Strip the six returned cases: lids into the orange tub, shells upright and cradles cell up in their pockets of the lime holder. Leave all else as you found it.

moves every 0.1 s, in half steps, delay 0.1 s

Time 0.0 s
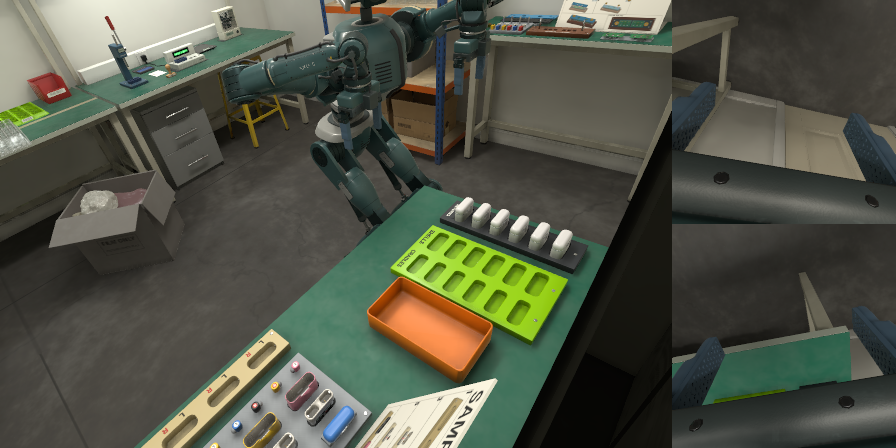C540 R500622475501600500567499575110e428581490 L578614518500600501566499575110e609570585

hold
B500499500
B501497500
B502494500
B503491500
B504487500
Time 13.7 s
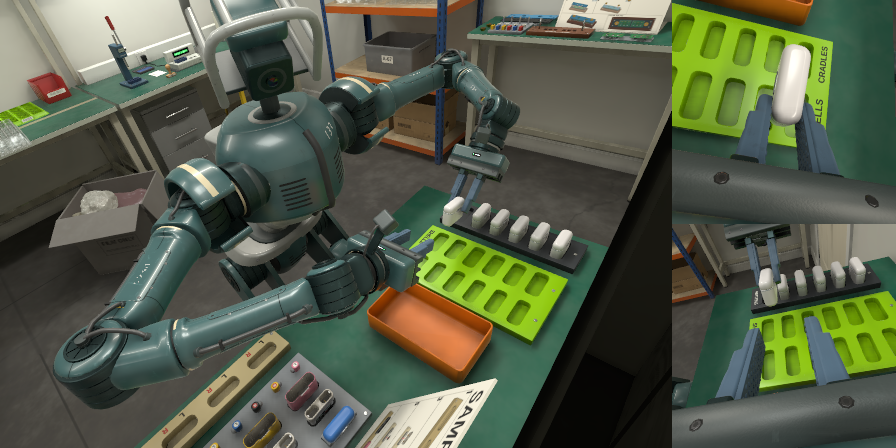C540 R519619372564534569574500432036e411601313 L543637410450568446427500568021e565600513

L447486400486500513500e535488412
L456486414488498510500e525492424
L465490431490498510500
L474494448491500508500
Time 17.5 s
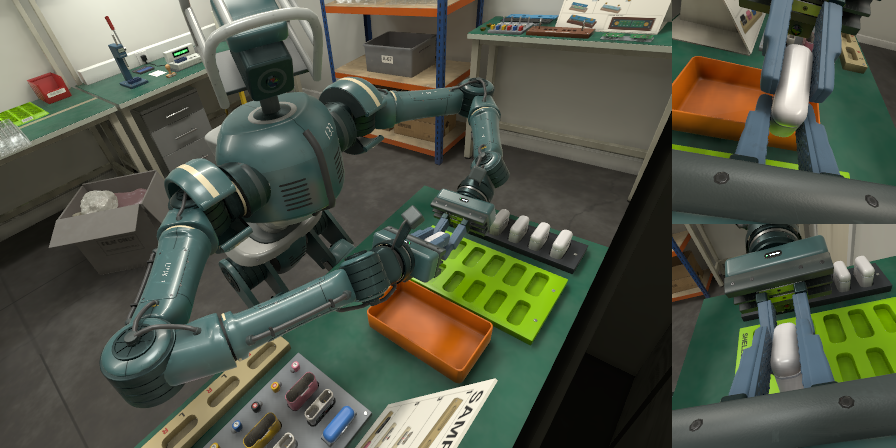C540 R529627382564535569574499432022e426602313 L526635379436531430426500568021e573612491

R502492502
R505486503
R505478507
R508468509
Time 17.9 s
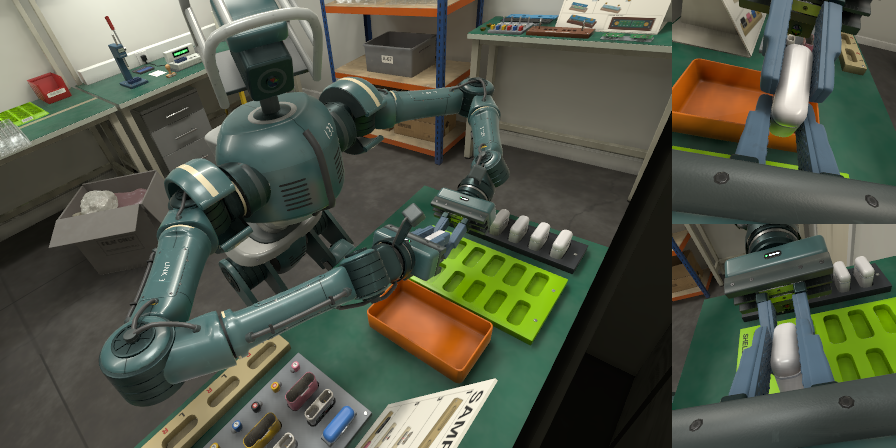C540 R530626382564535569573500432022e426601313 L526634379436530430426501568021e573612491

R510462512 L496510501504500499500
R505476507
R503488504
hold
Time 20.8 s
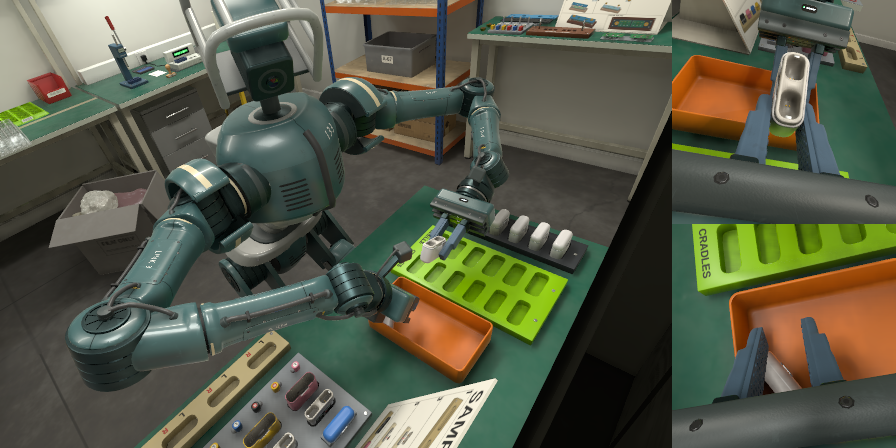C540 R511650367544575549574500433030e420592313 L526635379436531430426500568021e573611491

R504370501526500475500e448502503
R523388514533500470500e474514501
R541416525539500467500e499530496
R548452530535500469500
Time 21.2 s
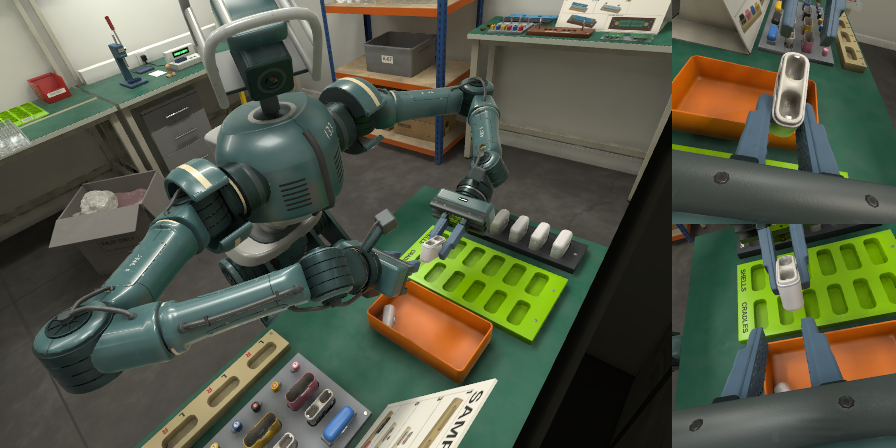C540 R514626369557554562574499433030e410593314 L526635379436531430426500568021e573611491

R543474527528502475500
R528490517518502485500
hold
hold
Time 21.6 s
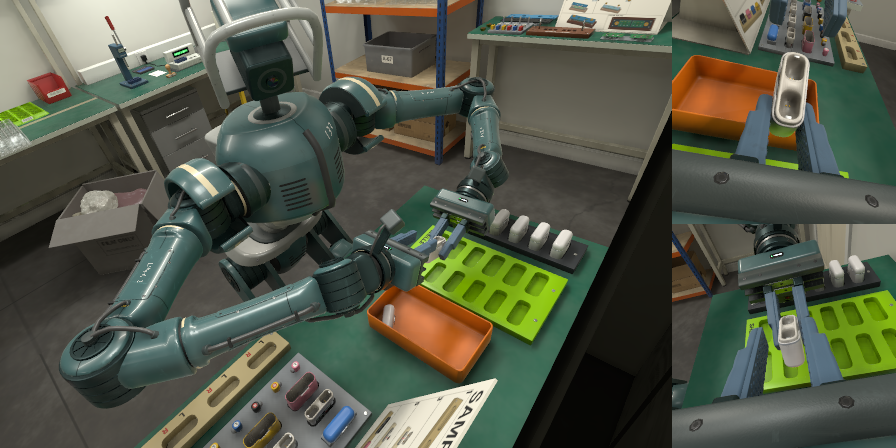C540 R521621373564534569573500432030e414600313 L526635379436531430426500568021e573611491

R500500500
R503502504500500500490
R520510519
R535520536
R540522542498500500500
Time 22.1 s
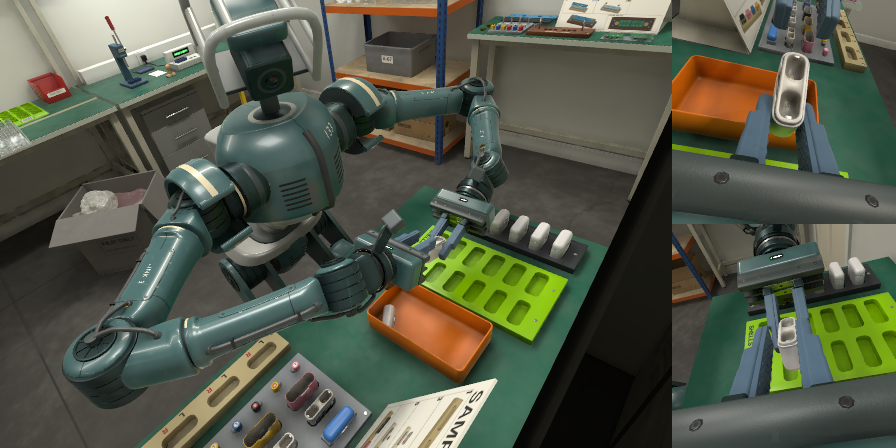C540 R523621374564534569573500432020e416601313 L526635379436531430426500568021e573611491

R530518533
R515514518
R505512503
R499510496
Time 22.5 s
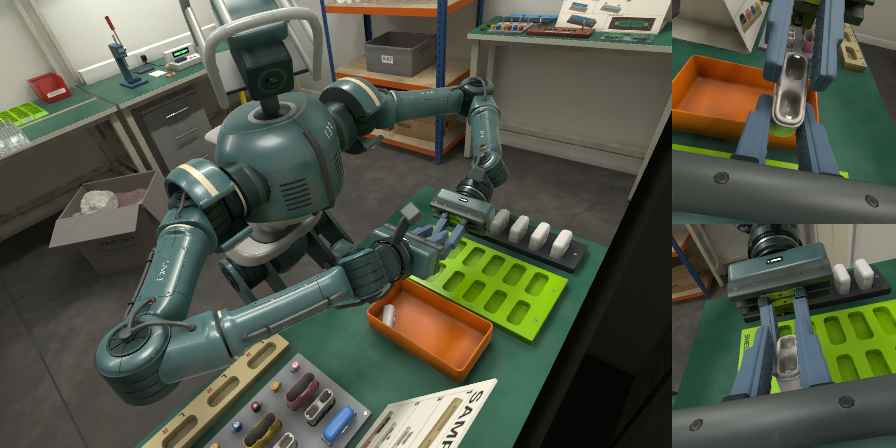C540 R529625381564535569574499432020e425601313 L526635379436531430426500568021e573611491

R497510496
hold
R498504498500500500480
hold
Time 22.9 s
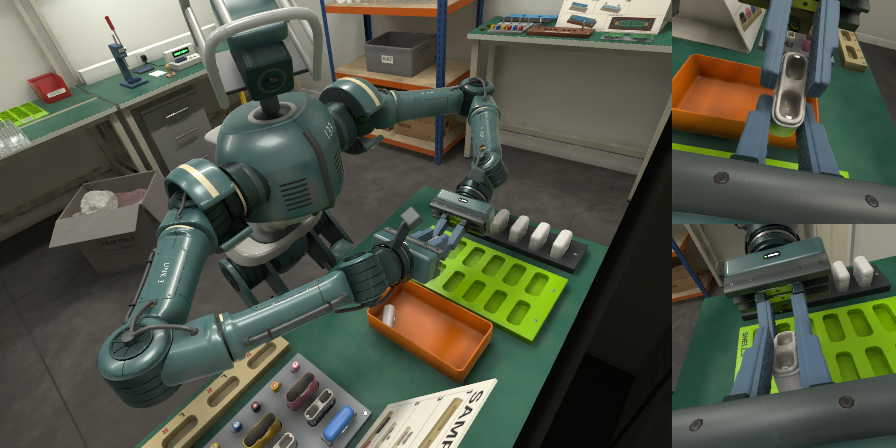C540 R529627381564534569573499432020e425602313 L526636379436531430426500568021e573611491

hold
R500504498
hold
hold
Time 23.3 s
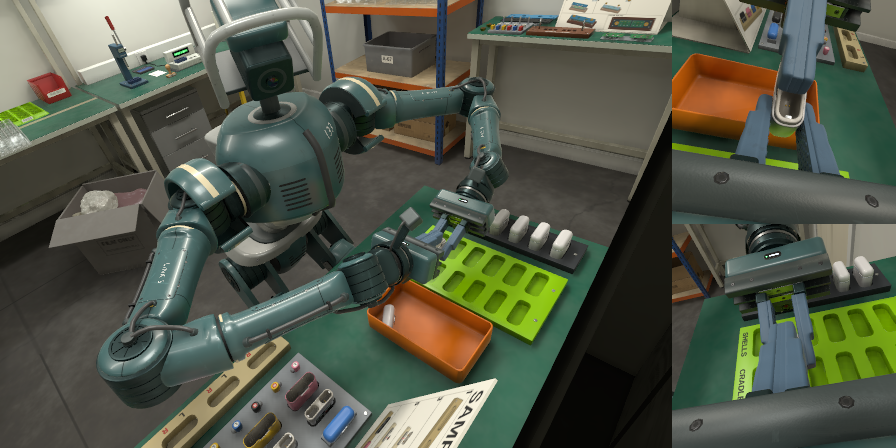C540 R529627381564534569573499432000e425602313 L526636379436532430426500568021e573611491

hold
hold
R500504498500500500534
hold
R498504500
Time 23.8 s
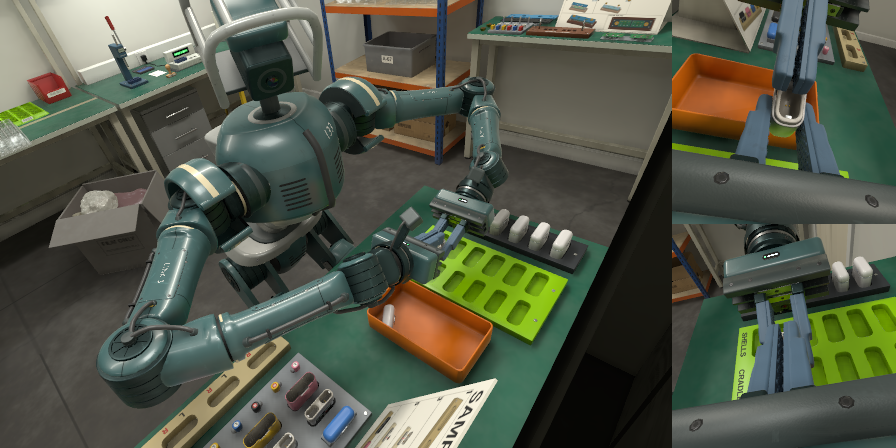C540 R529627381564534569573499432007e425602313 L525636379436532430427500568021e573611491

hold
hold
hold
R493490493
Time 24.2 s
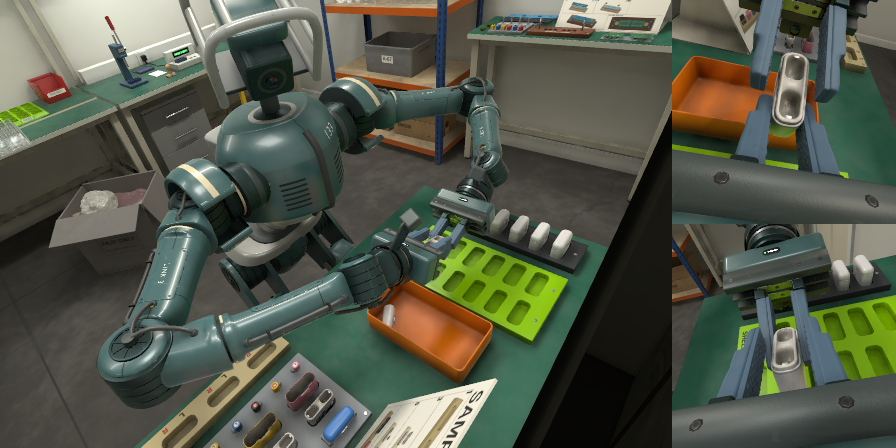C540 R529627381564534569573499432034e425602313 L526635379436531430426500568021e573611491

R480472479
R470462467502500500500
R465468462 L500500500
R472484470
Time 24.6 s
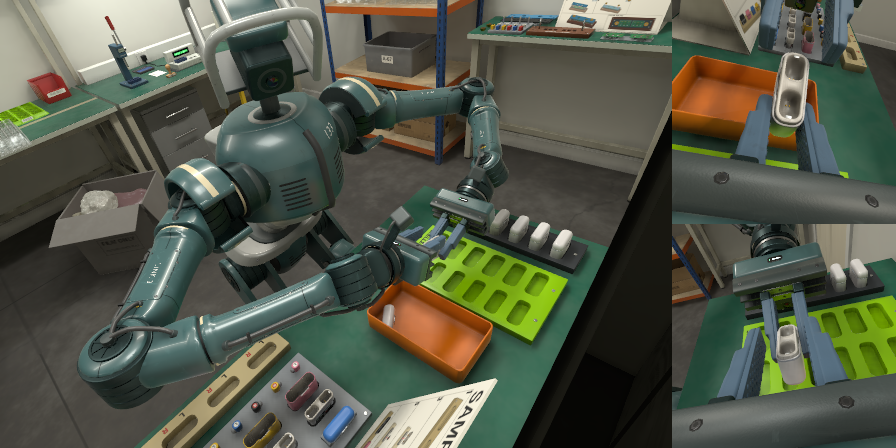C540 R524622376564534569573500432034e419601313 L526635379436531430426500568021e573611491

R485494484
hold
hold
hold
hold
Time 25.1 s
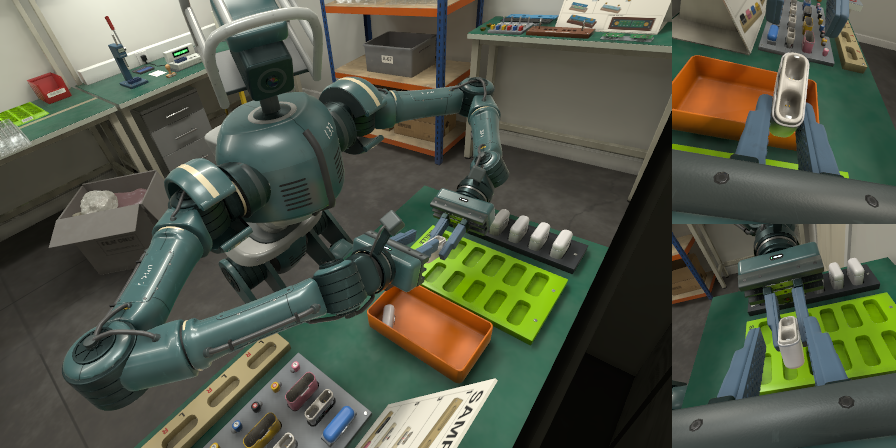C540 R521621373564534569573500432034e414602313 L526635379436531430426500568021e573611491

R518510519500500500486
R535520538e551492499
R540524544
R532518533
R517514515
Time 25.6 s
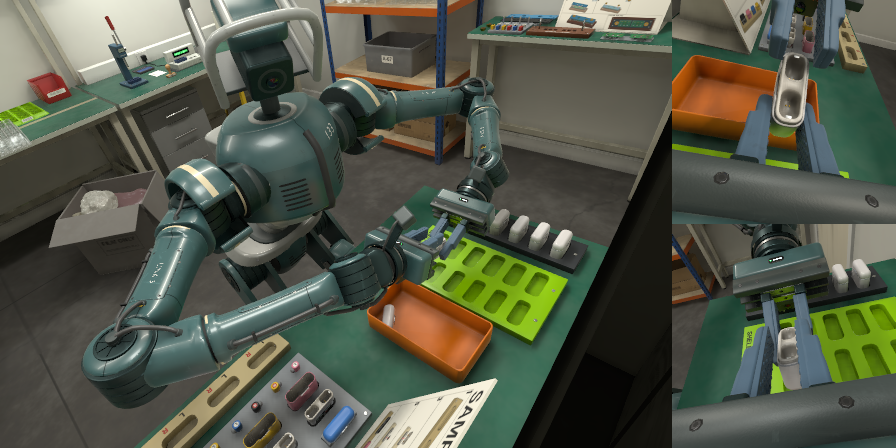C540 R527624379564534569574500432020e422601313 L526635379436531430426500568021e573611491

R505512503500500498500
R497512496
R495510497
hold
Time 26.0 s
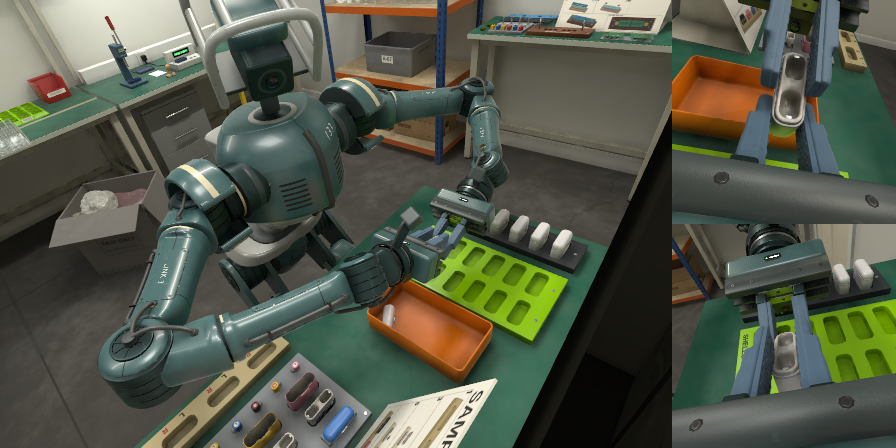C540 R529626381564533569574499432020e425602313 L526635379436531430426500568021e573611491

R498504498500500500480
hold
R500504498
hold
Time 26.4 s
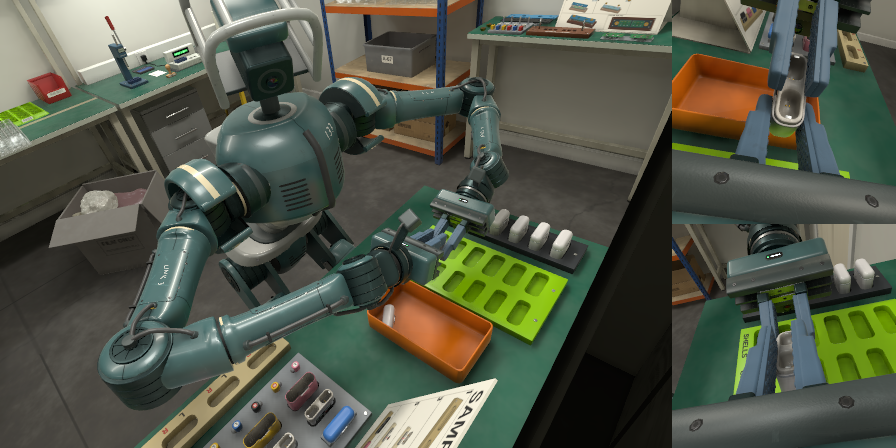C540 R529627381564532569574499432011e424603313 L526636379436531430426500568021e573611491

R500504498498500502500
hold
hold
hold
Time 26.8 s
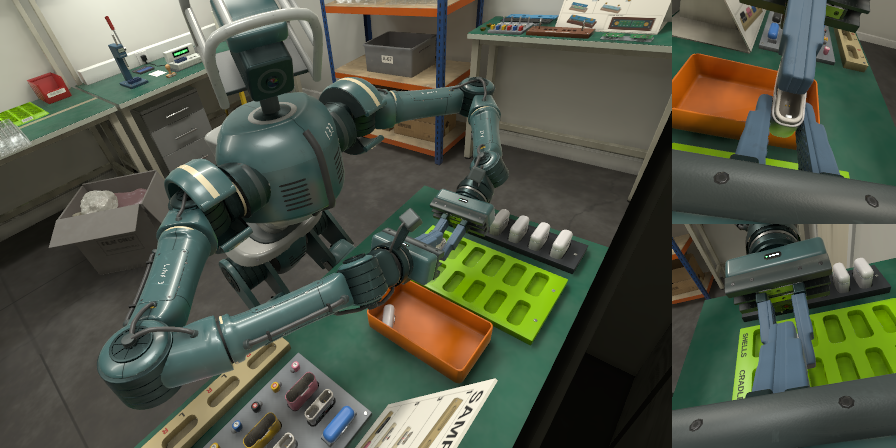C540 R529627381564533569574499432000e424603313 L526635379436532430426500568021e573611491

R500504498500500500534
hold
hold
hold
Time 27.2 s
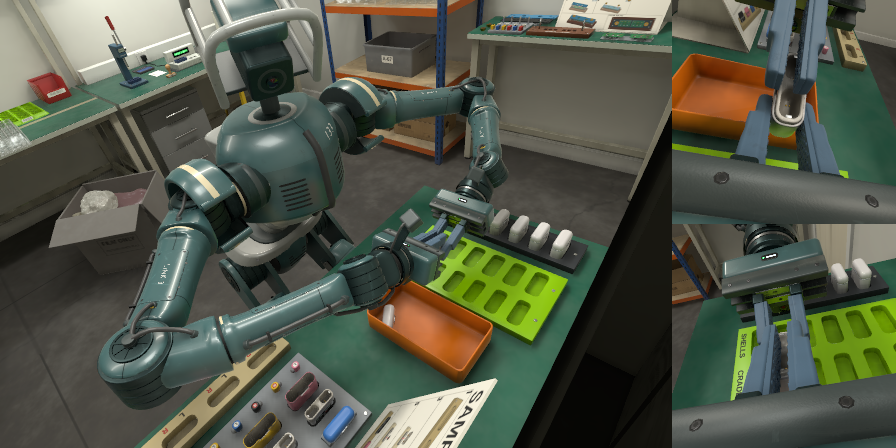C540 R529627380565533569573499432013e424603313 L525636379435532431427500568021e573611491

hold
hold
hold
hold
R493490493
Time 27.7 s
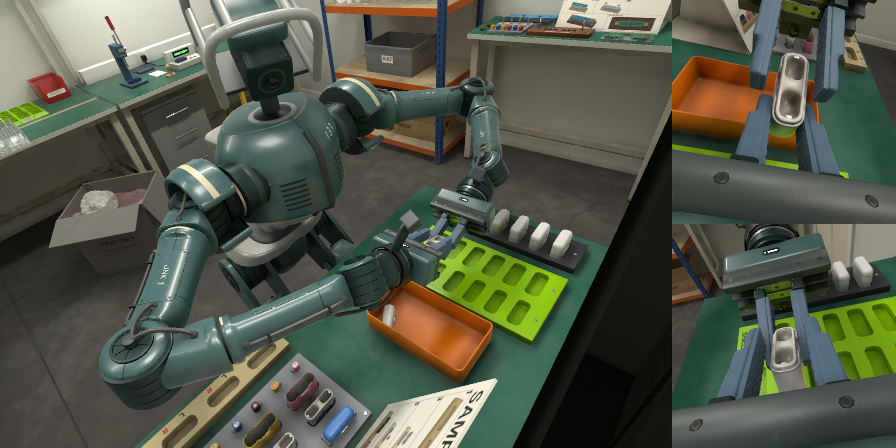C540 R529627381564533569573499432034e424603313 L526635379436531430426500568021e573611491

R480472481
R470462469502500500500
R465470462
R470484469
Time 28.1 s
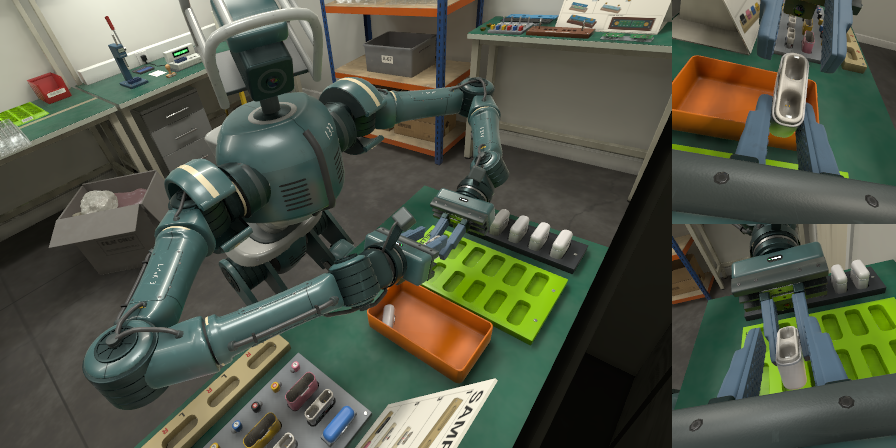C540 R525623377564533569573499432034e419602312 L526635379436531430426500568021e573611491

R485492482
R495498497
hold
hold
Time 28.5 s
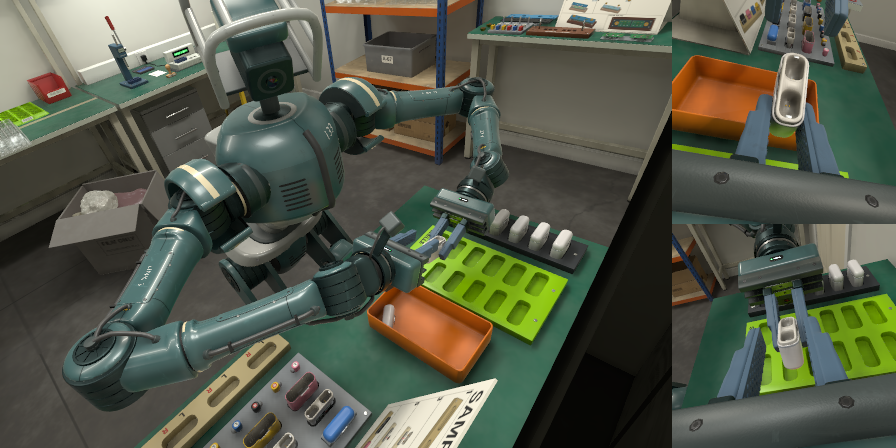C540 R521620373564533569573500432034e414603313 L526635379436531430426500568021e573611491

R520512519500500500486
R537522538
R540524544e557496500
R530520533500500498500e543496500
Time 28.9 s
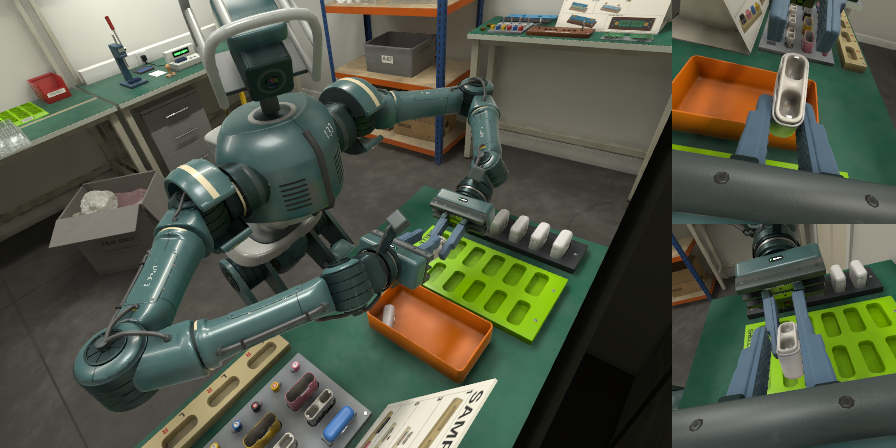C540 R525623377564533570574500432020e419603312 L526635379436531430426500568021e573611491

R515514518
R503514506
R497512496
R497510496
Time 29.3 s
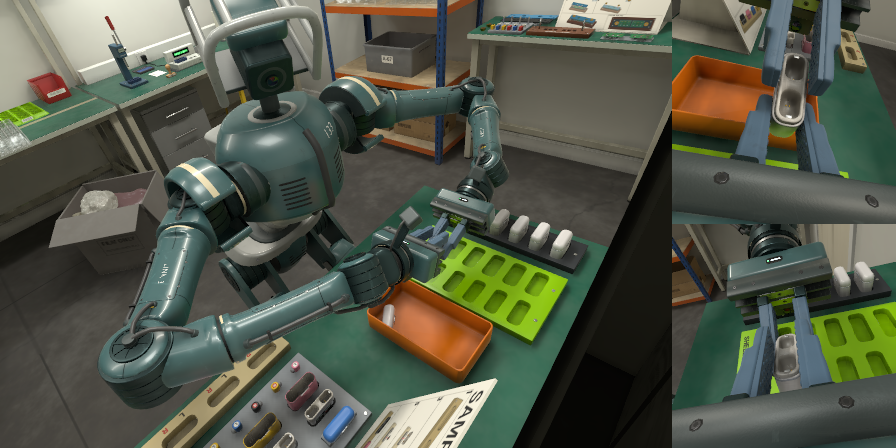C540 R529626381564532570574499432020e425603313 L526635379436531430426500568021e573611491

R500506498
R500504500500500500480
hold
hold
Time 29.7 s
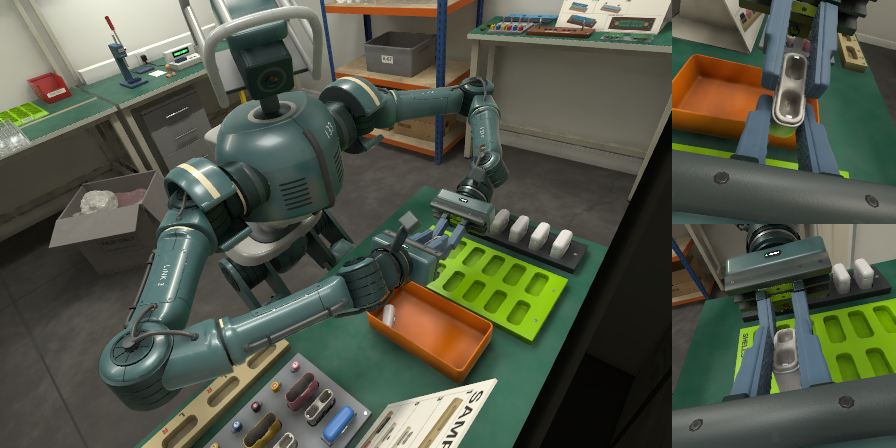C540 R529627381564532570574499432020e424604313 L526635379436531430426500568021e573611491

hold
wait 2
L500498500498500500510
L500498500498500500508
hold
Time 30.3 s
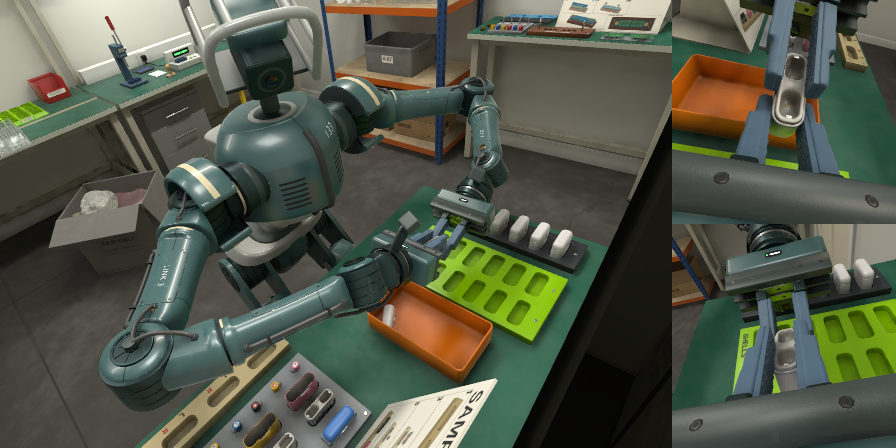C540 R529627381564532570574499432017e424604313 L526635379436531430426500568023e573611491

hold
L502498502507500495500
L505494505518500485500
L508488509526500477500
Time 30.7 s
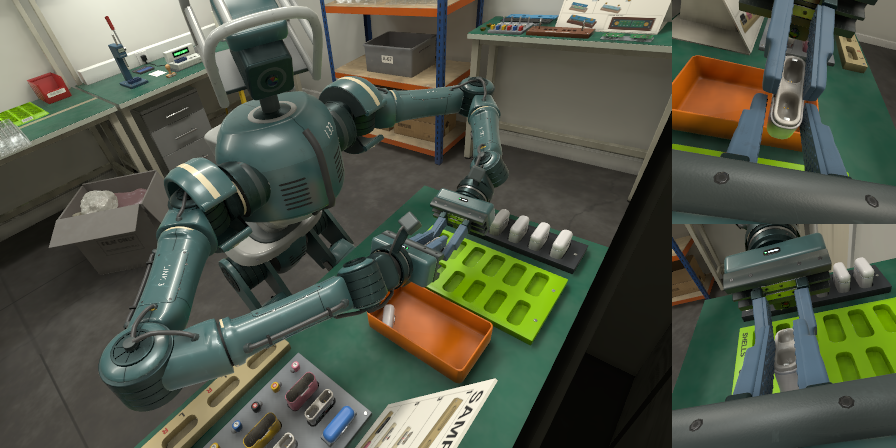C540 R529628381564532570574499432017e424604313 L526635379436532430426500568029e573610491

L510488510530500474500
L508490509523500480500
L505496505512500490500
L500500502504500497471
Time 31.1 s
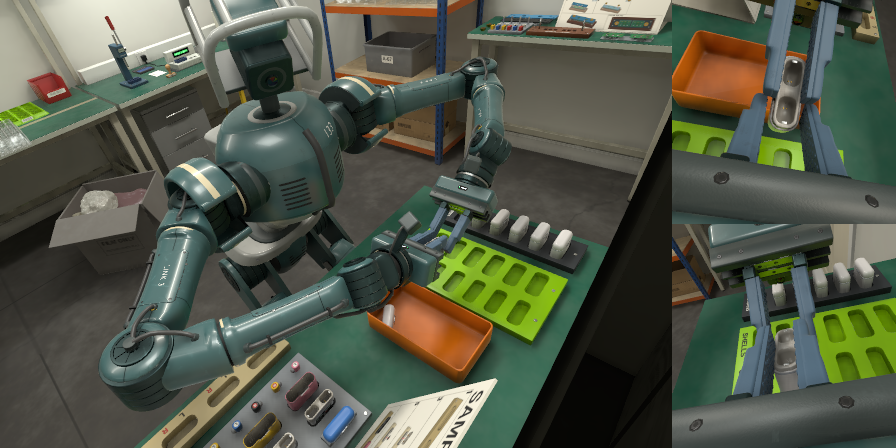C540 R528628381564532570574499432017e424604313 L528633381443554438426500568029e574597488

L500500500
hold
hold
R500498500 L500500500
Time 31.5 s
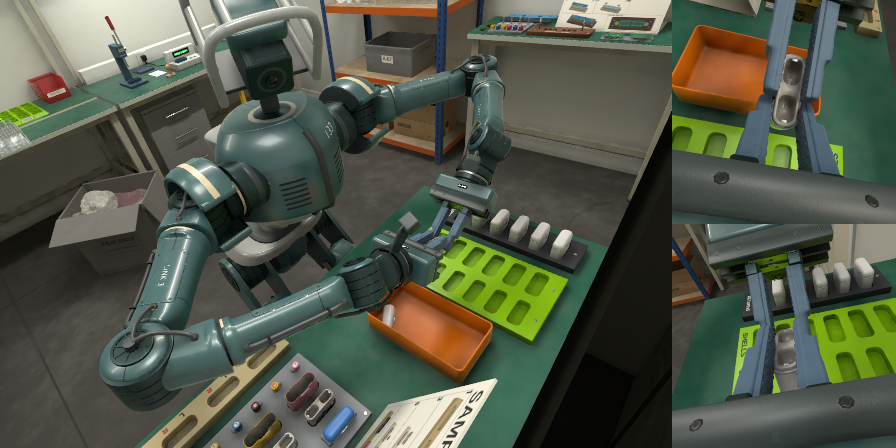C540 R528628381564532570574499432017e424604313 L528633381444556439426500568021e574597488

R500494500 L500504500
R502490502 L498508498
R505484503 L498514498e499494494
R505476507 L497520496e501494494
R505476505 L495520495e502500489
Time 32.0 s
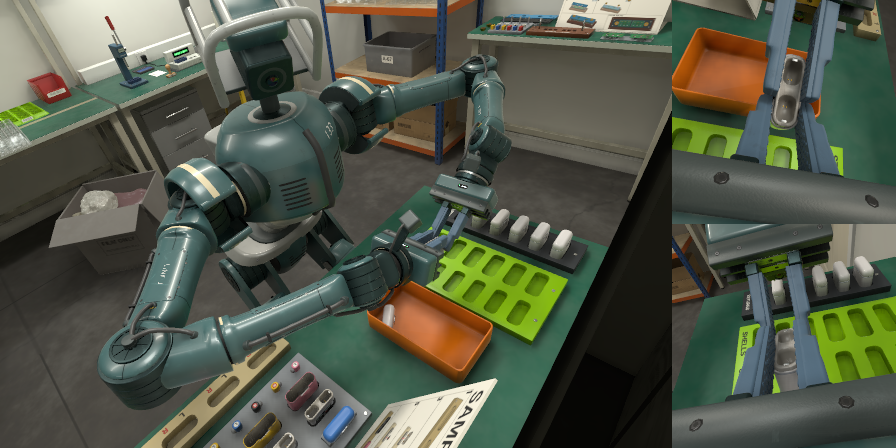C540 R529626381564533569574499432017e424603313 L528633381443555438426500567021e574596488

R503478506 L497514496e501502494
R505480505 L497518496e501506496
R505484505 L497512496e501504496
R502490502 L498504498e502504498
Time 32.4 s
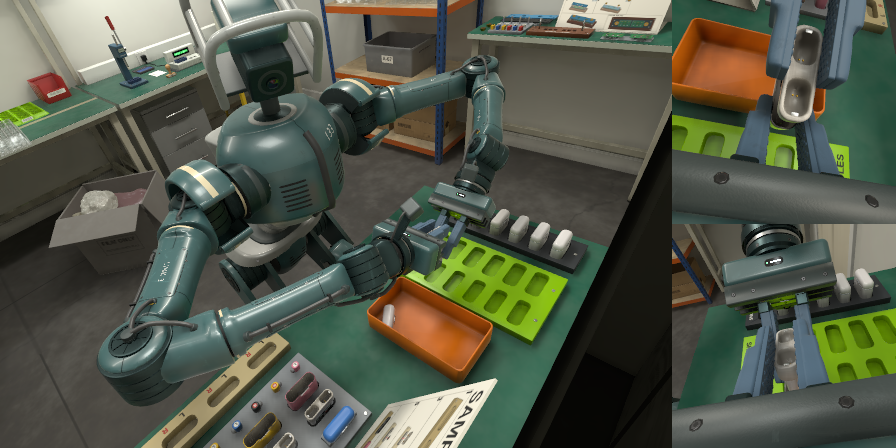C540 R530622382564532570574499432017e426600313 L527637380444556439426500568021e574597486

hold
hold
hold
R498504498472486470500 L519514525502500498500
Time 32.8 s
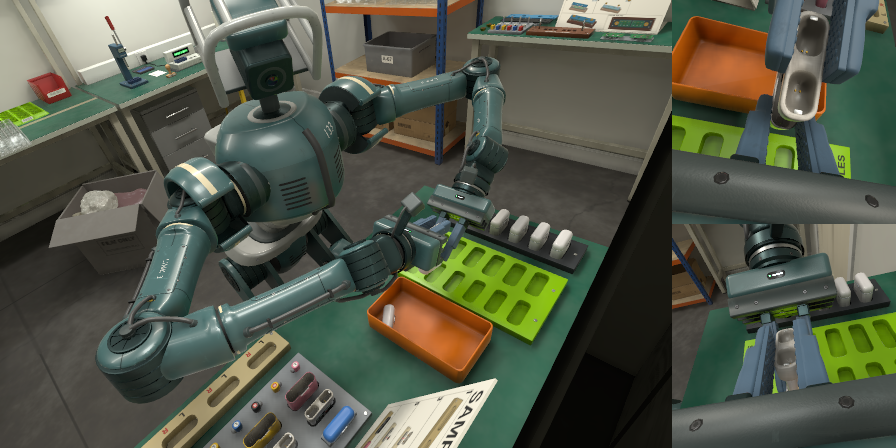C540 R530620382564532570574499432017e426599313 L527638380444556439426500568021e574597486

R495510497444472439500 L538530554503500495500
R495512495432466425500 L542538588512500490500
R495512495432466425500e494538501 L533536606521500482500
R495512493432466425500 L523532608524500477500e470490581
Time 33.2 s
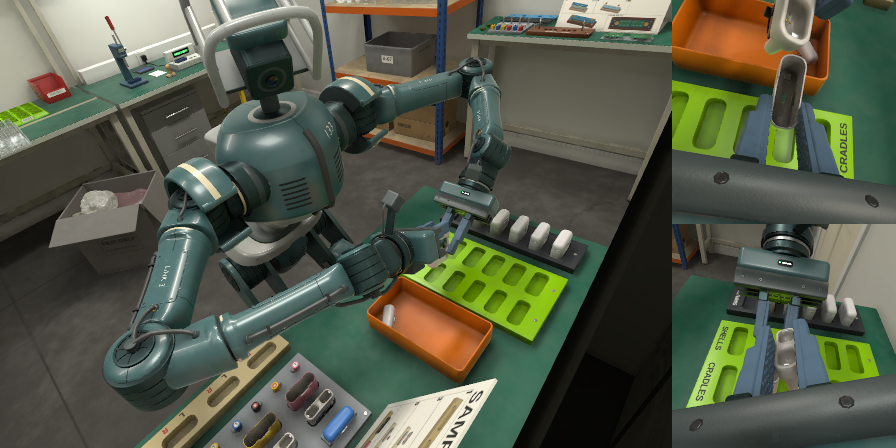C540 R529622382564532570575454452017e425606313 L532643390446560441426500568021e572600496

R497512494430466425500 L518528598525500479500e470490570
R497512492430464425500 L512522579521500482500
R495512495435466430500 L509518559516500485500
R497508496457478453500 L506510535
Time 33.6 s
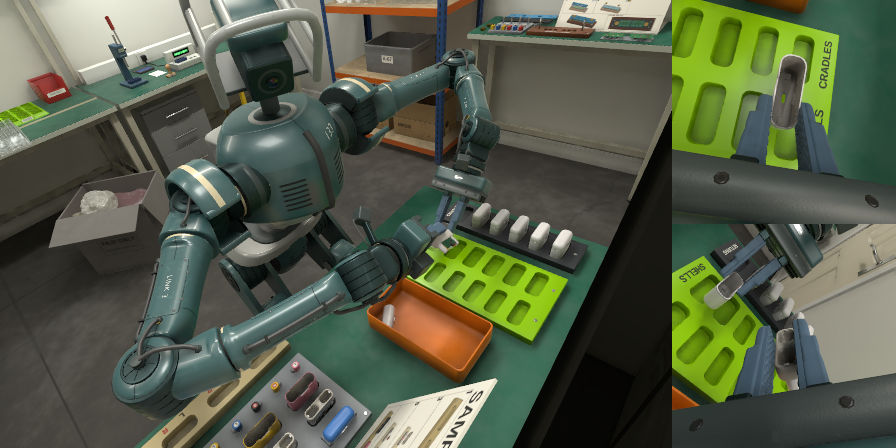C540 R528624381564532569542409503017e424613313 L536648410456575451426500567021e566598511

L502502514504500497500
L500500502
R500500500500500500500
hold
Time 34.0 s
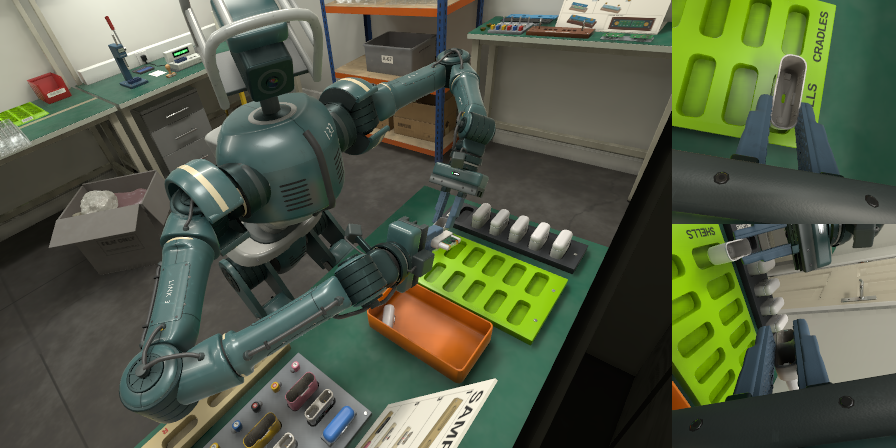C540 R528625380564532569522405524017e423617314 L537650415459579454426500567021e564599514

R500500500495498495500 L500502500
R498504498472486470500 L498512500
R495510495447472442500 L498522502
R495514495434466428500e493532507 L498530502
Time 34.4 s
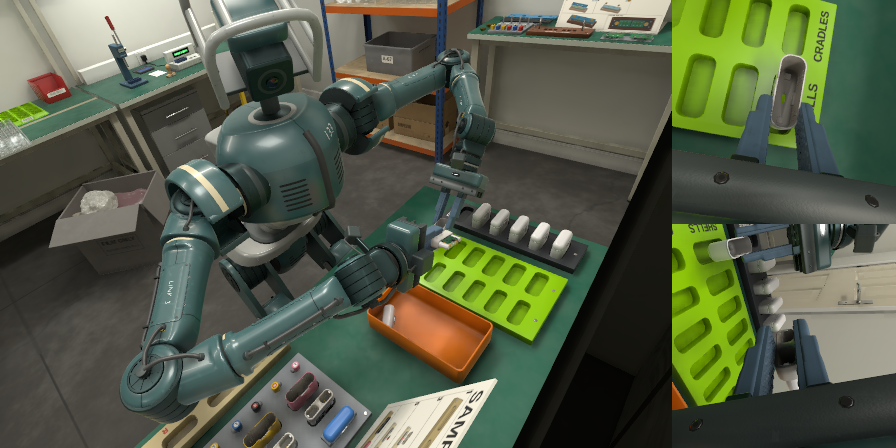C540 R528626380564532569512406532017e423618314 L537651415459579454426500567021e564599514

R497512494431466423500e493528507 L500532502
R495510495429464423500 L500524500
R495512495432466429500 L500516500500500500510
R497508496457480455500 L500506500
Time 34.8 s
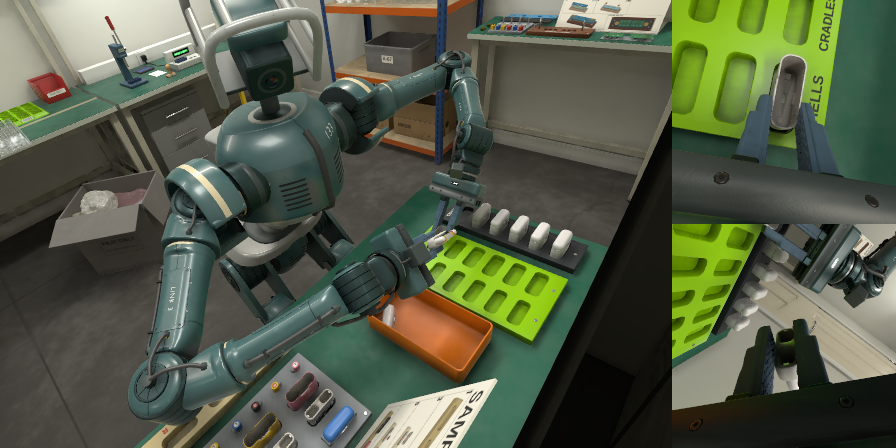C540 R527628379564532570456441568017e422625316 L537657415458579454426500567021e565600513

hold
hold
hold
R500500500500498500500
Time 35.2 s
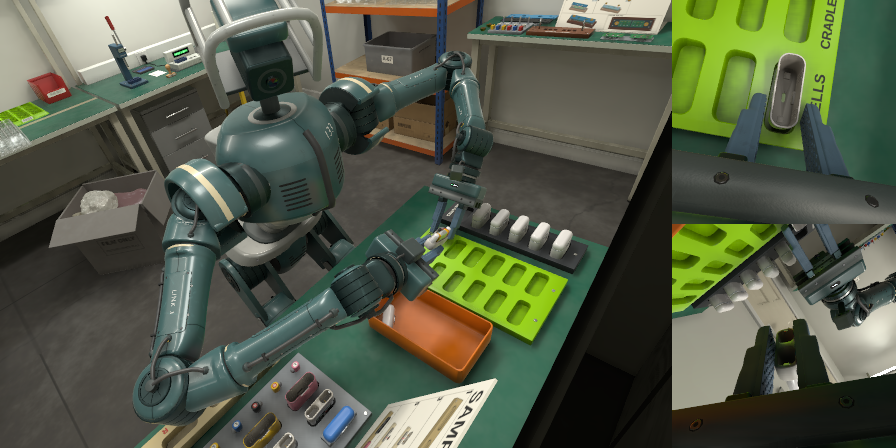C540 R527629379565532569441464572017e421628316 L537657415458579454426500567031e565601513

hold
hold
hold
R498504498472486470500 L507466503
